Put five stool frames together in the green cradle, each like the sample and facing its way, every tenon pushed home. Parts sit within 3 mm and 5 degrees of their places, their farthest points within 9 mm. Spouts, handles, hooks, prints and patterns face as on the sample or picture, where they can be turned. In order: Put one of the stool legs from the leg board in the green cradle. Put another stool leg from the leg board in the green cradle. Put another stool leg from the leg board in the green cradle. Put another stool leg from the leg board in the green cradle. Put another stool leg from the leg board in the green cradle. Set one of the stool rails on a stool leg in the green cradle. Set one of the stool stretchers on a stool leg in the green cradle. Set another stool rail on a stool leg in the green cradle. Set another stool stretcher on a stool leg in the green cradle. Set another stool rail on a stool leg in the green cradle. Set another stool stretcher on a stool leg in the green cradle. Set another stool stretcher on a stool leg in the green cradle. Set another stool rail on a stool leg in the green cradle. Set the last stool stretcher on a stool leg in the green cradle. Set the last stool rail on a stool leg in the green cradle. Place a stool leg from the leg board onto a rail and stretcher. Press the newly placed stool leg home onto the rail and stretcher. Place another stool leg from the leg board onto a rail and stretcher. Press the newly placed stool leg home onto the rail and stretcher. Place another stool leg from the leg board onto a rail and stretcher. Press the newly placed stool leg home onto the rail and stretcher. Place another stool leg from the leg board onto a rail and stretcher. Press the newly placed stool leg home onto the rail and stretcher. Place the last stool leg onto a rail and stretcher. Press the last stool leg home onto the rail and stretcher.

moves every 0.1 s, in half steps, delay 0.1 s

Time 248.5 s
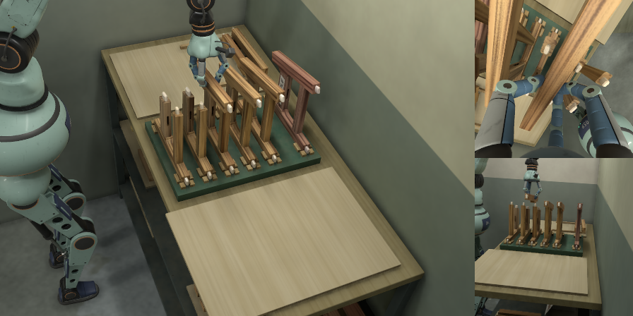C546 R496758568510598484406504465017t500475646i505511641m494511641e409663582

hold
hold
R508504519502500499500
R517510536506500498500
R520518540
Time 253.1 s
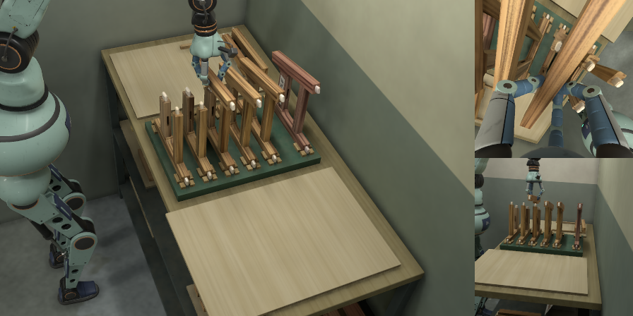C546 R498760574512599488407506463017t500475646i504511641m494511641e410663583

R508518525
R504514505
R500512497503500500500
R500510497504500502500
R500506500504500502500
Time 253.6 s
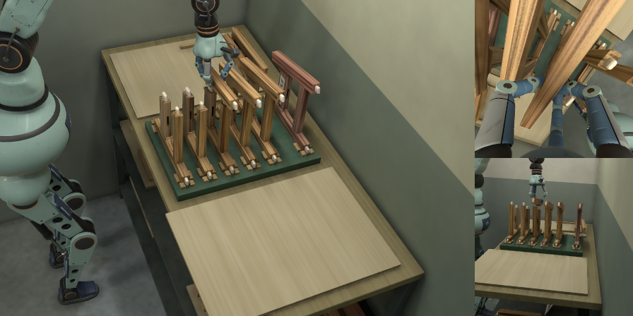C546 R500764578512599489407508464017t500475646i504511641m494511641e412665584

R498504501
R498508501496500498500i481480481
R498512501489500496500
hold
hold
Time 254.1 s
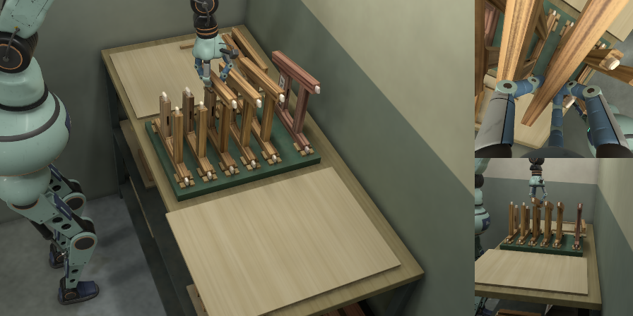C546 R499766578514598486407507463017t500475646i504511641m494511641e413665585

hold
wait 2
R500500500500500500500t500526488i484486487m517486486
R500500497t500509497i494494496m506494496
R500500497498500501500t500499500i501500500m499500500
R501500494497498503500t500497500i503501500m498501500
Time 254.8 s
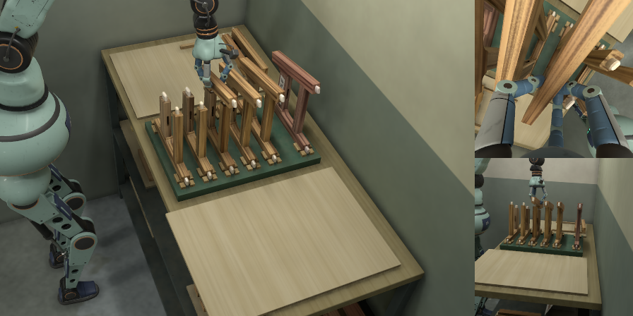C546 R500766578514598485407507463018t500475646i505512641m494512642e413665585

R502500493495498504500t500495499i504502500m496502500
R502498490493498504500t500484500i520508504m481508503
R502498490491498505500t500484500i522507505m478507504
R501500492491496505500t500492500i521505504m480505503
R498518488495498504500t500501500m488502502
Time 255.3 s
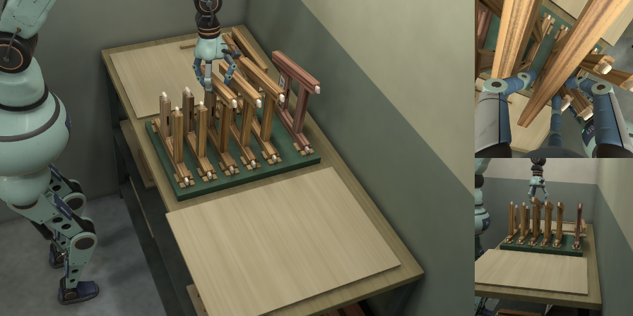C546 R500766576510597479408502461052t500458646i524518645m475518645e414666585

R497538487i507501501
R502560483
R506570482m498500500
R509566485
R508554491
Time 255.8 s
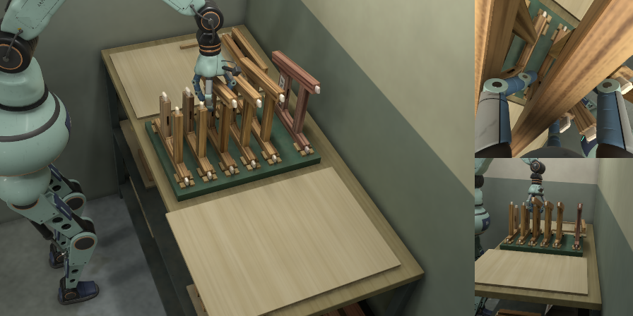C546 R500779572509597478408500461061t500461646i533519647m467520647e420670585

R506538495
R503526497
R500520500
R500524500
R502526499
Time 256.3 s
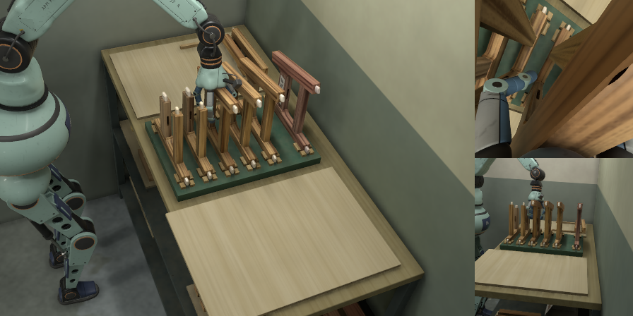C546 R502787571510597478408500461062t500461646i533519647m466520646e425674584

R499532498498500501500
R500540497
R499548496
R499548496
R499546496
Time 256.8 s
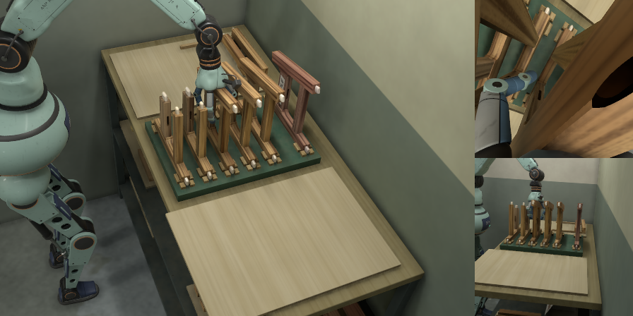C546 R502788571512597480408503460062t500461646i533519647m466520646e425674584

R499536493
R499522493
R501508494
R500492497
R494464502
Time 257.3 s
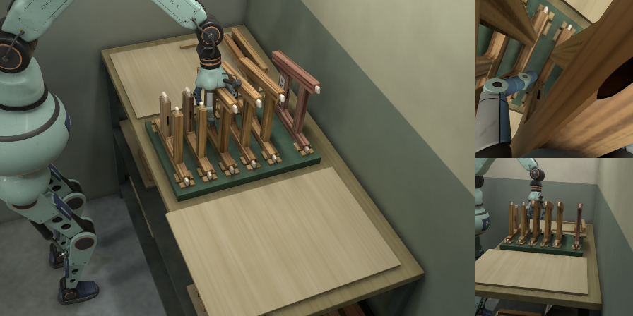C546 R501787571510597479408501460062t500461646i533519647m466520646e425674584

R488434510
R490416519
R498416523
R501432520
R500448513
